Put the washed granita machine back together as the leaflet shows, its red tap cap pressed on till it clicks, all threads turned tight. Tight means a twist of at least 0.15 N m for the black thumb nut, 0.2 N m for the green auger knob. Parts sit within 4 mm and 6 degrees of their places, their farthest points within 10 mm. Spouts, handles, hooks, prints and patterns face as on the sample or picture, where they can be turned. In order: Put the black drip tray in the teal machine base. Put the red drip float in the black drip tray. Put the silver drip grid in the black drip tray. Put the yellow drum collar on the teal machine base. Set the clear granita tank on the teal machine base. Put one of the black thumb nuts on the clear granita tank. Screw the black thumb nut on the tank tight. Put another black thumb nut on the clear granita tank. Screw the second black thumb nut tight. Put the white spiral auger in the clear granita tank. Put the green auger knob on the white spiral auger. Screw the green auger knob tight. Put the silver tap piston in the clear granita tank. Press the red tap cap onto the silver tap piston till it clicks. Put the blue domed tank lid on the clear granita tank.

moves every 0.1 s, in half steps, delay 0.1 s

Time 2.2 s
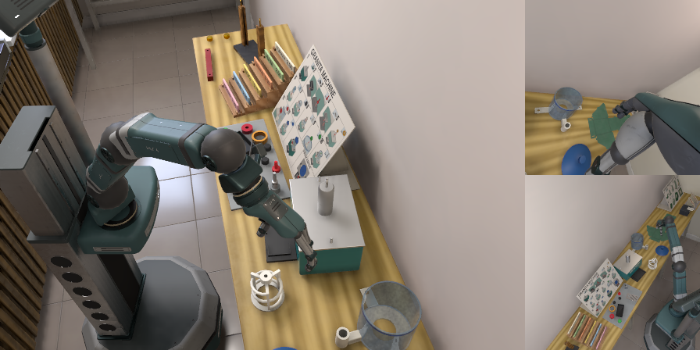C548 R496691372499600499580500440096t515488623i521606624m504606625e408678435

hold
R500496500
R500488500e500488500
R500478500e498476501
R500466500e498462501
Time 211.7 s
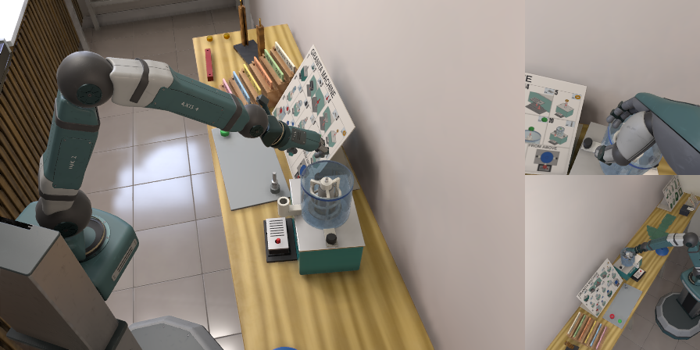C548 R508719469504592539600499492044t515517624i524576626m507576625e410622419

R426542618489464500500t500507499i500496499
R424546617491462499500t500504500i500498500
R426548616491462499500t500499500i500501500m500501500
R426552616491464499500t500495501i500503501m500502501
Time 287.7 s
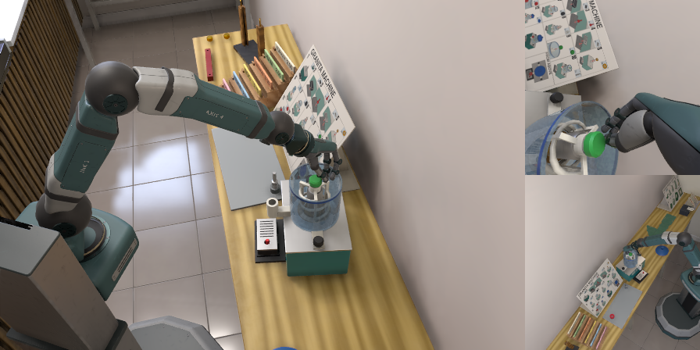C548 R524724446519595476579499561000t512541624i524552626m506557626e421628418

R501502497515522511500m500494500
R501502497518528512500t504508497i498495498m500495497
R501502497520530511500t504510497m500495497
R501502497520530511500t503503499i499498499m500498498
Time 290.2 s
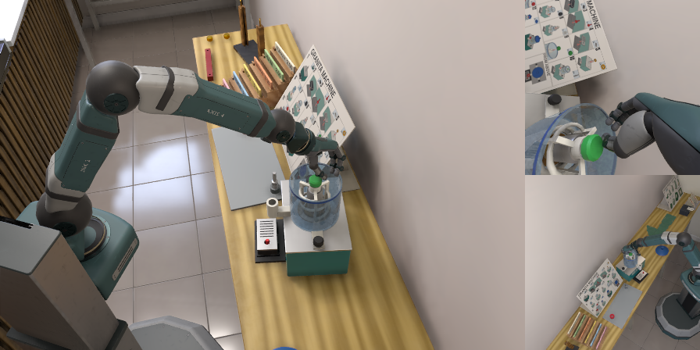C548 R525724447520595476579499561013t516540621i523569625m506568625e421628418

Rt499493503i500496500m500495500
Rt500494503i500495500m500494500
R494506502t502497503i500494500m500495500
Rt502497502i500495500m500495500
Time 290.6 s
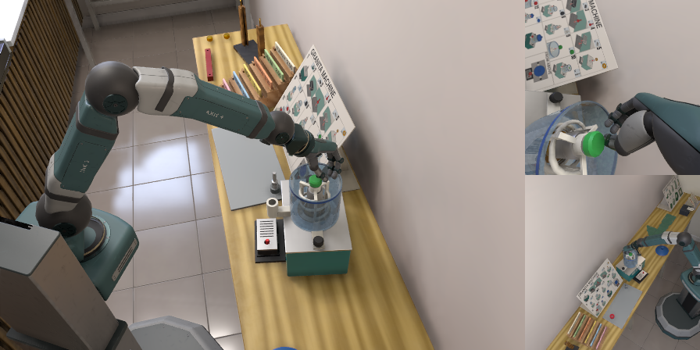C548 R525724446519595476579499561009t513540622i524565625m506562626e421628418

Rt502499502i500495500m500494500
Rt503501501i500494500m500494500
R498506501501502502500i500494500m500494500
R500504500507512506500t503502501i500494500m500494500
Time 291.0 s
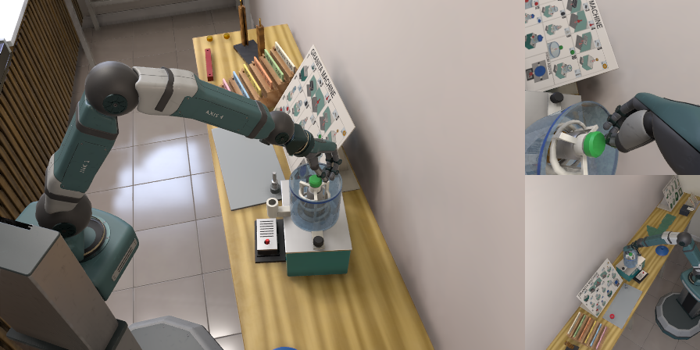C548 R524724446519595476579500561000t512542623i524558626m506556626e421628418

R501502497515522511500i500494500
R501502497520528511500t503503499i500497499m500497498
R501502497520530511500t504515494i498491496m499491495
R499502498520530511500t506528486i496486493m498484491
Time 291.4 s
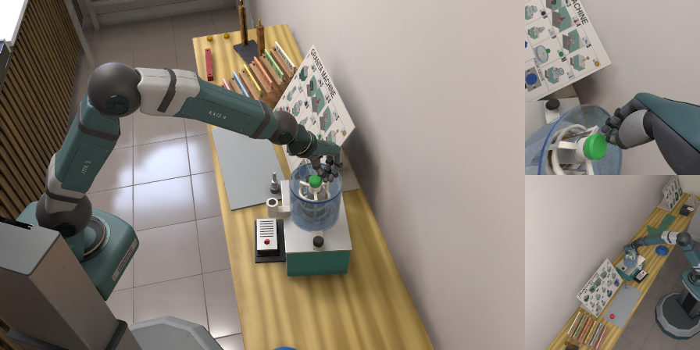C548 R524725446508599486589499546000t513544623i523551625m507553626e422628417

R501500497519528509500t504521491i497490496m499487494
R501500497513518505500t503512496i499495498m499491496
Rt502503499i501499500m498496498
Rt502500499i501501500m497497498
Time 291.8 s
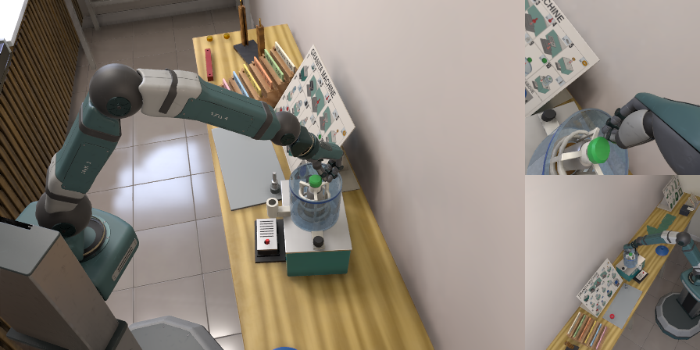C548 R524725446502600494594500534000t514546623i523551625m508553626e423629417

R500500500500500500500i501501500m498498499
Rt502500499
hold
Rt503513495i498493498m499491496
Rt505525487i496487494m499485491
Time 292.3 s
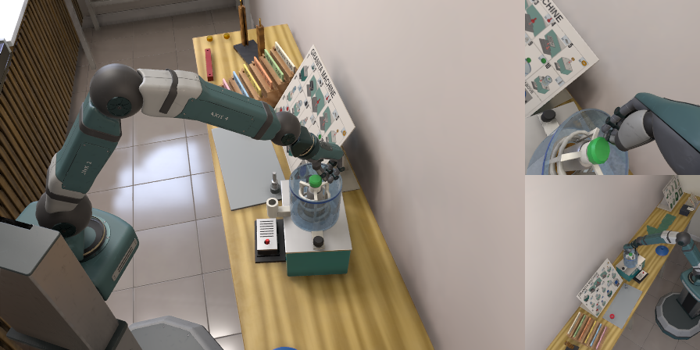C548 R524725446502600494594500534000t514545622i524552625m505553626e423629417

Rt506530483i495485493m499483490
R500498500t504516490i498494496m499494494
R500496500t501490499i503512501m498510500
Rt501471502i505518501m500525503
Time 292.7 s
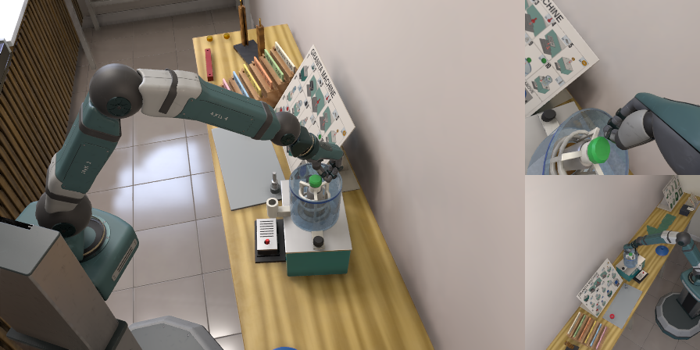C548 R524725446502600494594500534000t515549621i521554625m506551624e423629417

R500498500497496499500t500468503i503520502m500522503
R498502501489482494500t499473503i501514500m500517501
R492504501476466490500t499473504
R486506502470458487500t498473504i499502499m500503499
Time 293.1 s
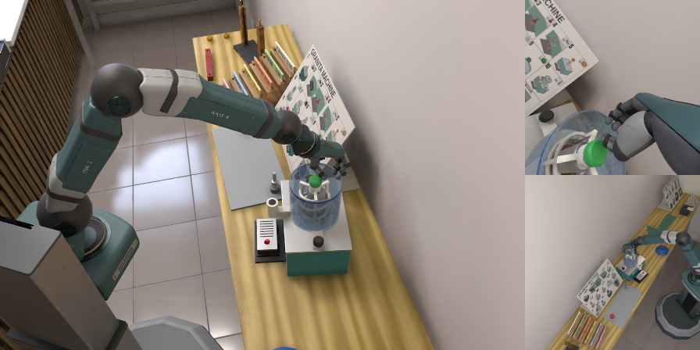C548 R525724447506599489591499541021t518537619i525573626m505573626e422628417

R486506502471458484500t497486506i499494500m501495500
R484508498480472489500t497490505i500495500m501495500
R488510497i500494500m500495500
R491510495t498491504i500493500m500494500
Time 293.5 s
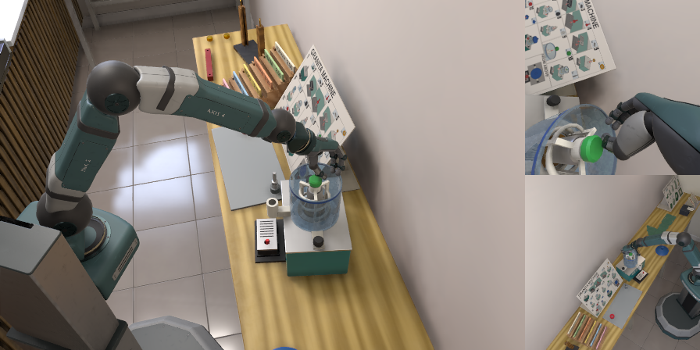C548 R525724447519595477579499561017t517539620i524570626m506571626e421628418

Rt499492504m500494500
R493508499i499493499m500494499
Rt501496502i500493499m500493499
Rt502497502i500494499m500494499
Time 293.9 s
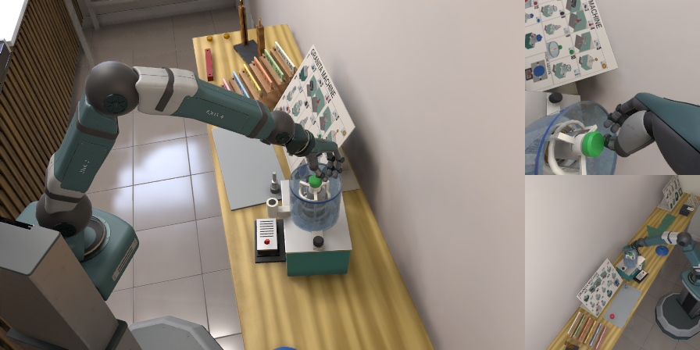C548 R525724446519595476579499561010t514539622i524563626m506565626e421628418

Ri500496500m500495500
Rt502498502i500496500m500495500
R498508501501502502500t502499502i500496500m500496500
R498506501507512506500i500496500m500495500
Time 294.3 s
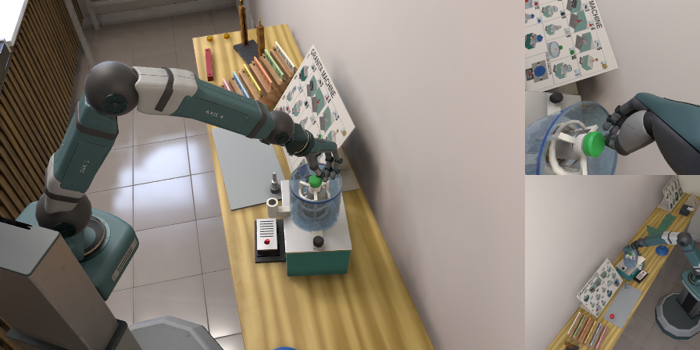C548 R524724446519595476579499561002t512540623i524556625m506558625e421628418

R499504498515522511500t503501501i500496500m500495500
R501504497519528514500t503502501i500496500m500495500
R501504497520530511500t503500500i499499499m500499499
R501502497520530511500t504512495i498493497m500493496
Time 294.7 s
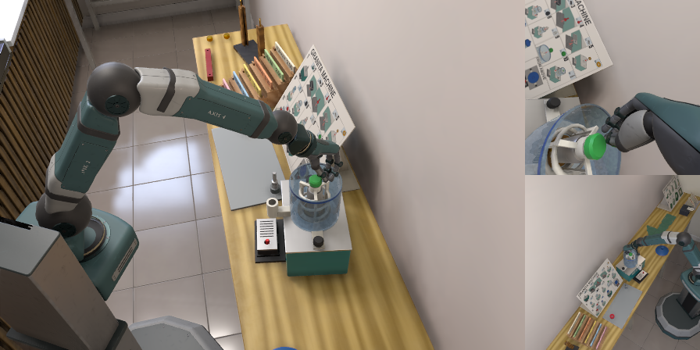C548 R524724446511598483586500551000t512542623i524552625m506553626e422628417

R498502496519528509500t505518493i497491497m499490495
R498502496513518505500t503509497i499495499m499493497
R499500498t502500500i500499500m500497499
Rt502500501
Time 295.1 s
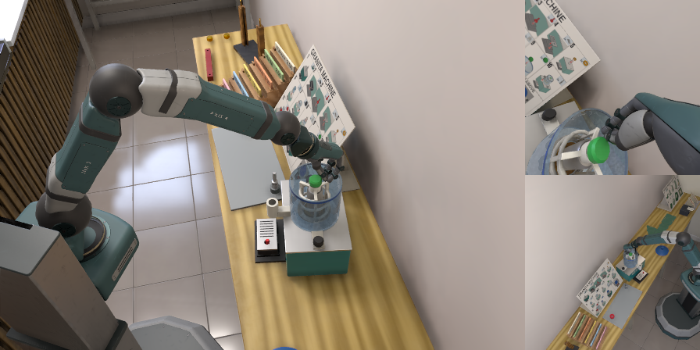C548 R524725446503600493594500534000t513545623i523550625m506553625e423629417

R500500500500500500500t502499500i500500499m500498499
Rt503506498i499497499m499495498
Rt503511495i498494498m499493497
Rt505522489i497488495m498487493
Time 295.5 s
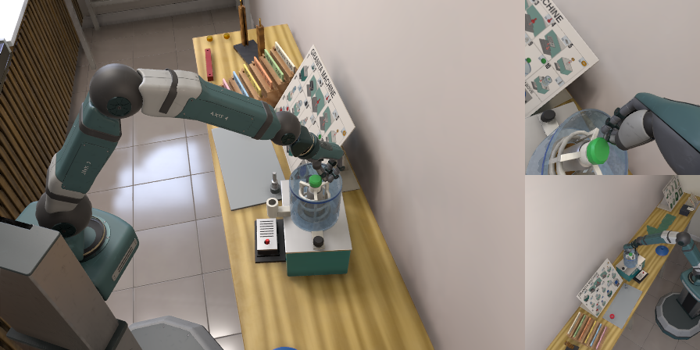C548 R524725447502600494594500534000t514544623i524551625m506553626e423629417

Rt504516492i498491496m499490495
Rt503511495i498495497m500494496
R500498500t501496500i499502500m503504500
Rt500480503i501515502m501516502
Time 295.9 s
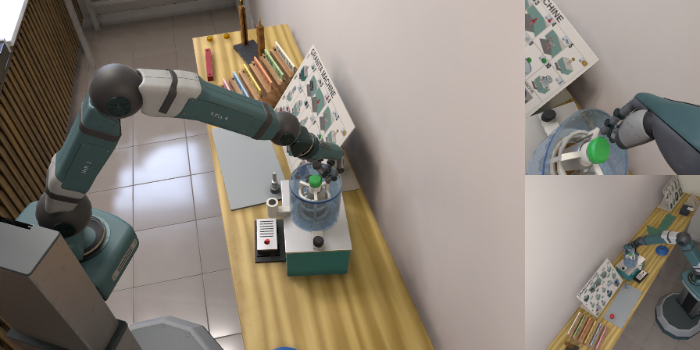C548 R524725446502600494594500534000t515552620i525548624m504547623e423629417

Rt499470504i502523503m500523503
R500500500497498499500t498467504i502520502m500520503
R496502502490482496500t499474503i500514500m501515502
R490504502476466490500t499474504i499506499
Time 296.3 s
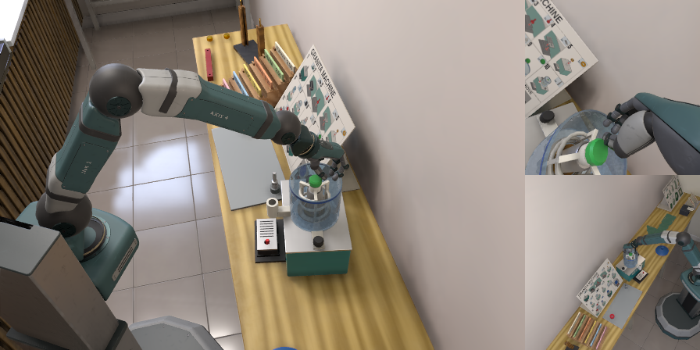C548 R525724447503600494594499534014t516539620i526568627m505567625e423629417

R487504501470456487500t499472504i498503499
R485506500471458484500t498487506i499492500m501495500
R486508497482472488500t497491505i499494500
R487510495t497492504i499493500
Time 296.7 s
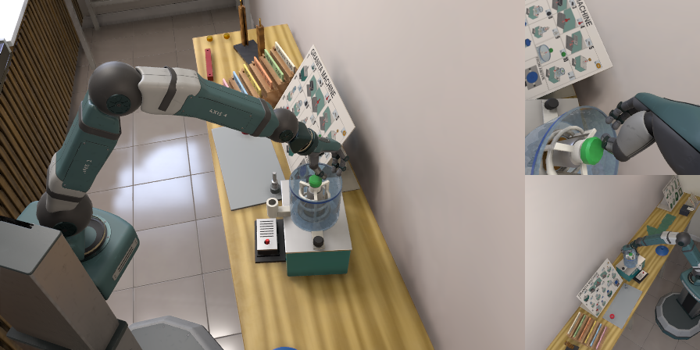C548 R526724447516596479582499558021t518536620i525572626m506573626e422628418

R491510495498498501500t499494503i499492499m500494499
Rt501495503m500494500
R494508501t502496503i500494500m500494500
Rt502497502i500495500m500495500
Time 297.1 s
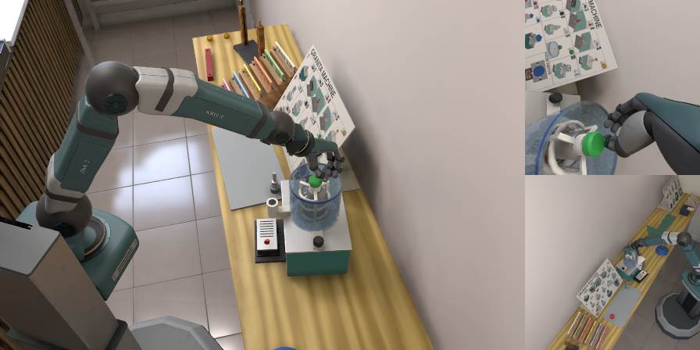C548 R525724446519595476579499561008t513539622i524561625m506564626e421628418

Rt503499502i500495500m500494500
Rt503499502i500494500m500494500
Rt503500502i500494500m500494500
R498506501501502502500t503501501i500494499m500494499
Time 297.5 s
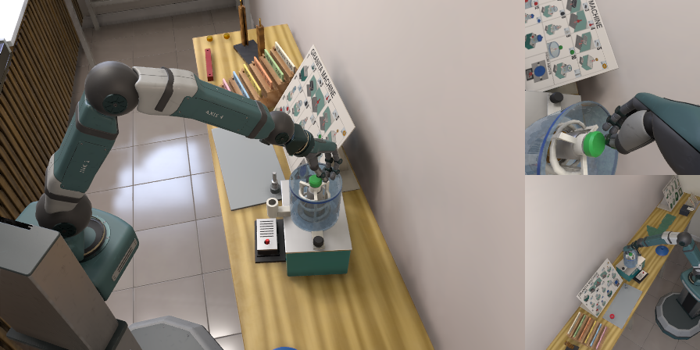C548 R524724446519595476579499561000t512541623i524555626m507557626e421628418

R500504500507512506500i500497500
R502504499515522511500t504508497i499495498m499495497
R501502497518528512500t505520491i497490495m499489494
R501502497520530511500t507532483i495483492m498483491
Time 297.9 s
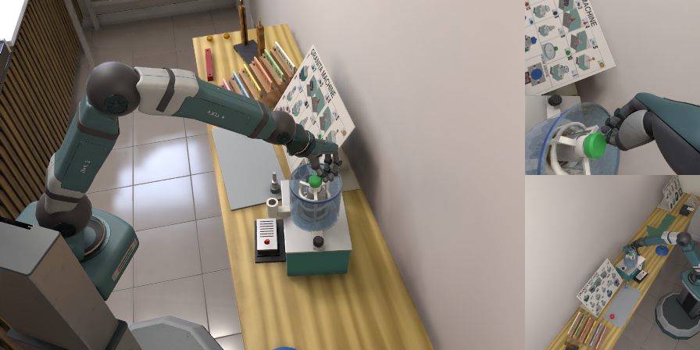C548 R524725446514597480583499555000t512543624i524551625m506554625e422628418

R501500497520530511500t505525488i496488495m499486493
R501500497519528509500t504516493i498492497m499490495
R501500497512518503500t504507497i500497499m499495497
Rt503499499i502500500m501499499
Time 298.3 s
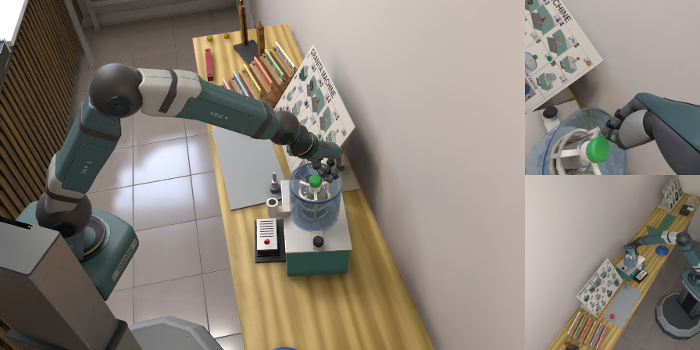C548 R524725447503600492593500536000t512547622i522548625m505552625e423629417

Rt502497500i501502501m499500500
hold
hold
Rt502504498i499497498m500496498
Rt504518491i497490495m499490494
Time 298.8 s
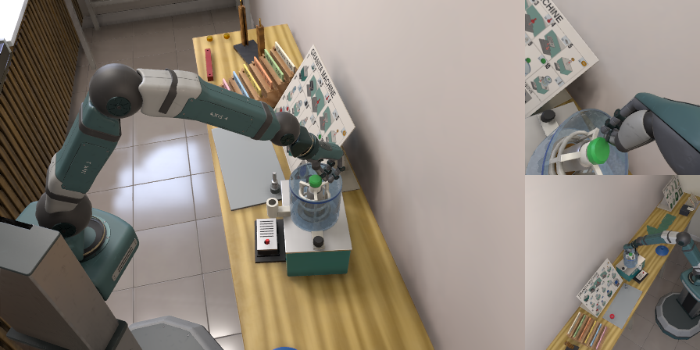C548 R524725446503600494594499534000t514545622i525550626m505554625e423629417

Rt506529483i495485492m499484490
R500498500t505526485i495487494m499486492
Rt503511493i499496498m500495497
R500498500t500487501i503513502m499511501
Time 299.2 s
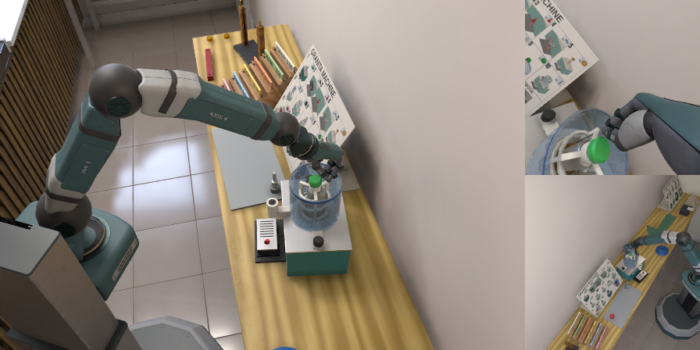C548 R524725446503600494594499534000t516549620i523550625m509551624e423629417

R500498500t498470503i503524502m497518502
R500498500498498501500t499468503m499523503
R498500501488482497500t499473503i501516500m499517502
R490504502476466490500t499474504i499506499m500509501
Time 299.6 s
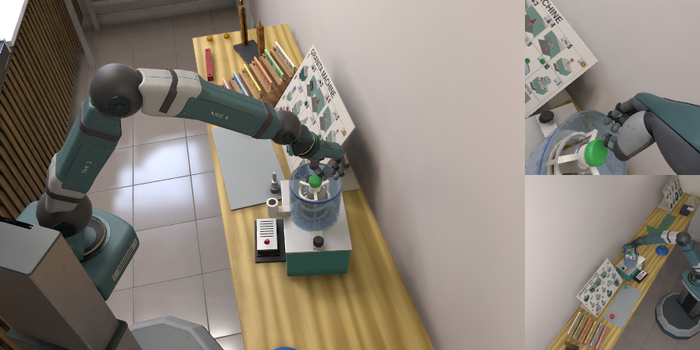C548 R526724447504600491593499538020t516537619i527572627m505572626e423629417

R486504502472456486500t499474505
R486506502471458484500t498486506i498493500m501495500
R486508497480472489500t497489505i499494500
Rt497491505i499493500
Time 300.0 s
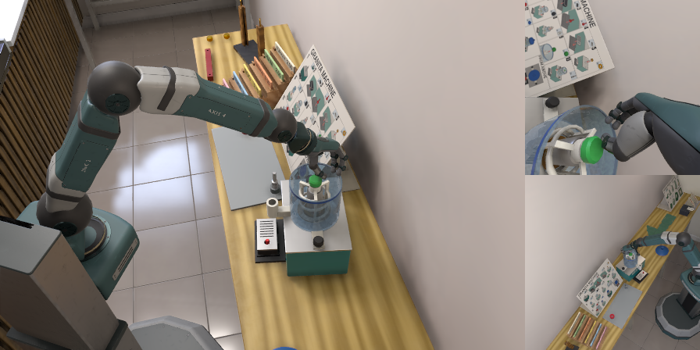C548 R525724447519595477579499561016t517538620i525568626m506571626e421628418

Rt498491504i499492500m500494500
Rt499492504i500493500m500494500
R494508501t502495503i499492499m500494499
Rt502496503i500492499m500493499
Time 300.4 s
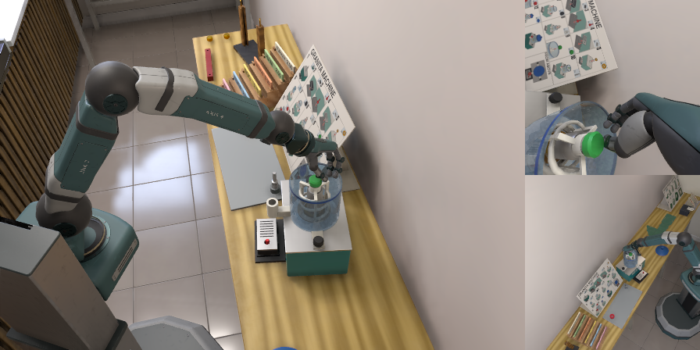C548 R525724446519595476579499561010t513538622i524561626m506565626e421628418

Rt503497502i499493499m500494499
Rt503498502i500494500m500495500
Rt503499502i500495500m500495500
R496506502501502502500t503500502i500496500m500496500
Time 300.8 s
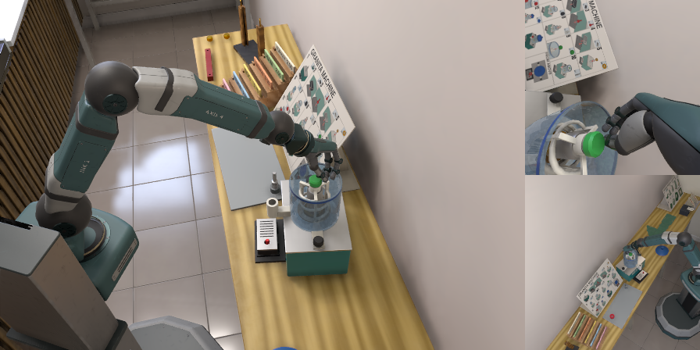C548 R524724446519595476579499562001t512540623i524554626m506558625e421628418

R498506501507512506500t503501501m500495500
R502506499515522511500t503502501m500495500
R501504497519528514500t503501499i499498499m500499499
R501502497520530511500t504513495i498493497m500494496
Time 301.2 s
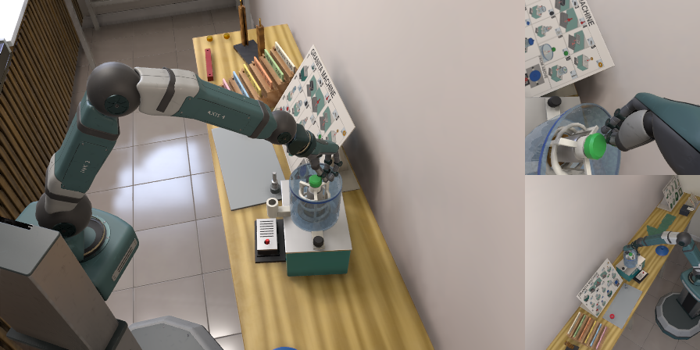C548 R524725446512597481585500553000t512542624i524550625m506553626e422628418

R501502497521530508500t506526488i496487494m499487492
R501500497519528509500t506529486i496486493m499485492
R501500497511518506500t505520491i497490496m499489495
R501500497505508502500t504510495i499494498m499493497
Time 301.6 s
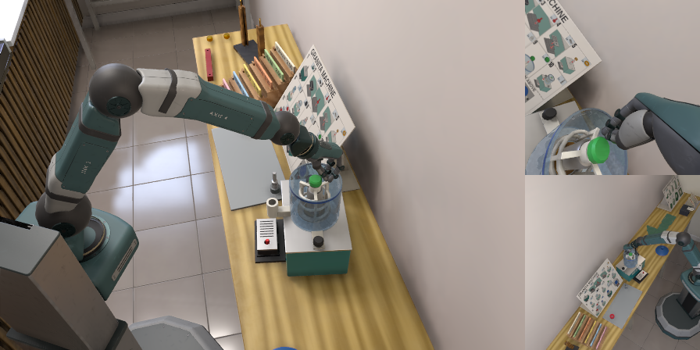C548 R524725447503600493594500535000t513548622i522548624m504553625e423629417

Rt504501499i501499500m502497499
Rt503497500i502501500m500499500
Rm501500500
Rm499500500
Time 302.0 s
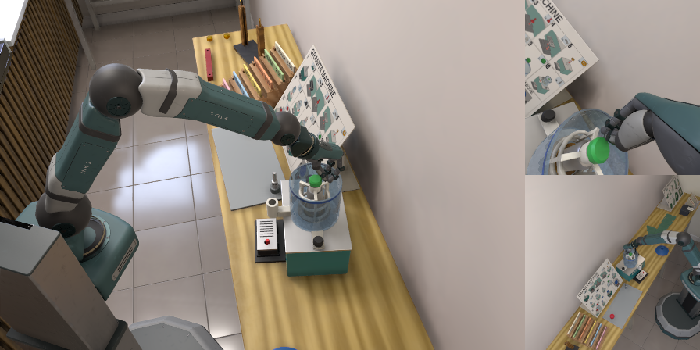C548 R524725446502600494594500533000t514545622i524549625m506554625e423629417

Rt502499500m500499499
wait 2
Rt502493502i502505502m500504501
R498498501t501482502i501515502m500513501
Rt501476502i500518500m500518500
R496500500497496499500t501474502i499519499m500516500
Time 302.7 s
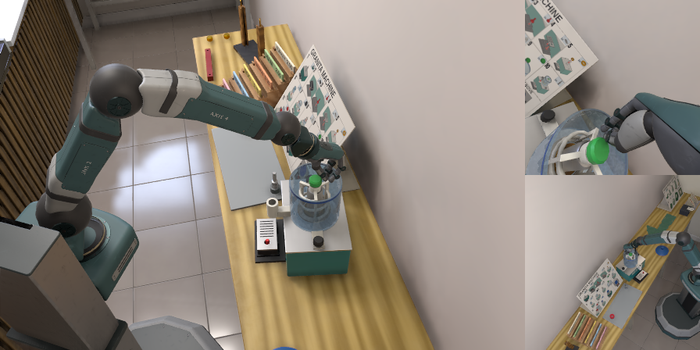C548 R525725446503600494594500533000t515543622i526555627m506558626e423629417

R494502501487482495500t501473503
R490504502476466490500t500471504i499507500
R486506502470458487500t500468504
R485508500471458484500t498486505i499493499m501494499
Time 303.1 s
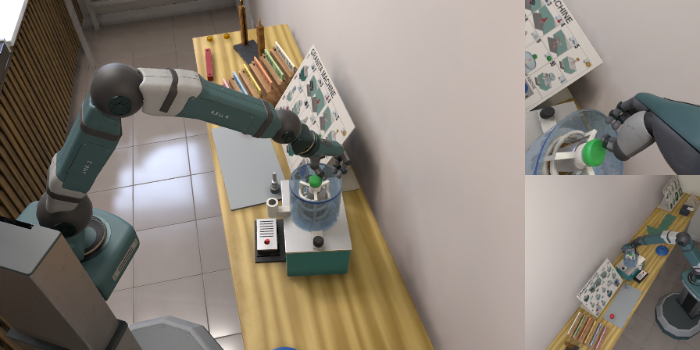C548 R526724447508599487589499545022t517537620i525573626m506573626e422628417

R486508497480472489500t498492504
R487510495t497493504
R491510495t499494503i500495500m500495500
Rt499494503m500496500
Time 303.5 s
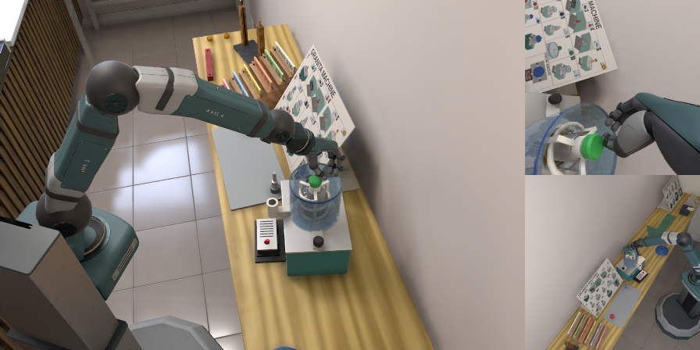C548 R525724447520595476579499562013t516540621i524567625m507568625e421628418

R494508501t501496502i500496500m500496500
Rt502496502i500495500m500495500
Rt502497502
Rt503497502i500496500m500496500
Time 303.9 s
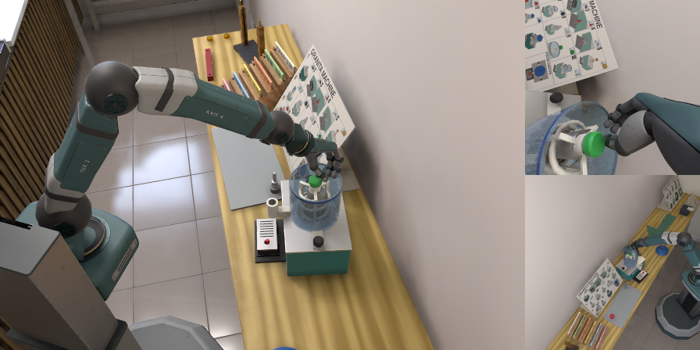C548 R524724446519595476579499562008t512540622i524562625m507563625e421628418

Rt503498502i500495500m500495500
R498506501501502502500t503499502i500495500m500495500
R500504500509512505500t503500502i500495500m500495500
R499504498515522511500t503501501i500495500m500495500
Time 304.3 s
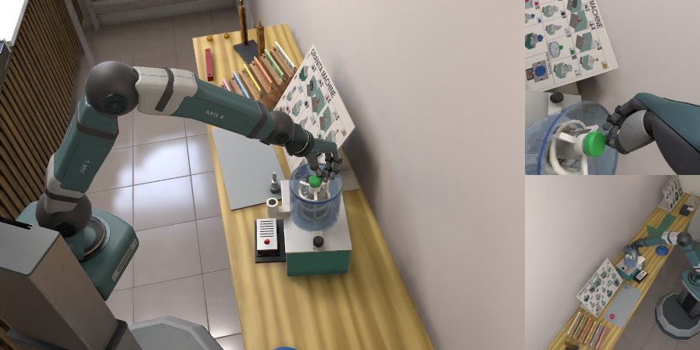C548 R524724446518595477579500561000t512541623i524556625m507557625e421628418

R499502498519528514500t503502501i500495500m500495500
R501502497520530511500t503501500i499498499m499498499
R501502497521530508500t504513495i498493497m499492496
R500502496519528509500t504518492i497491496m499490494
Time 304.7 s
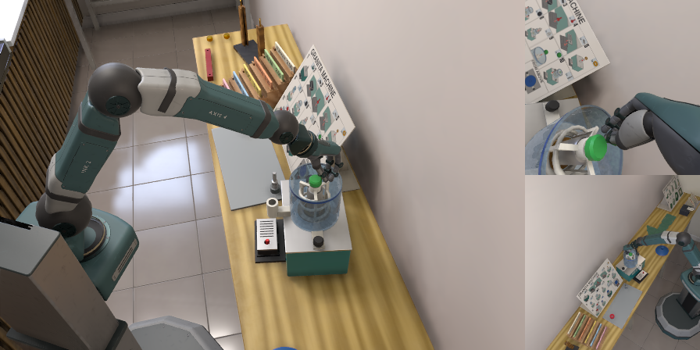C548 R524725446508599486589500546000t513543624i524551625m507554626e422628417

R499500498511518506500t503510497i499496499m500494498
R502500499505508502500t502501500i500500501m500498499
R500500500i500501500
Rt502501499m499498499
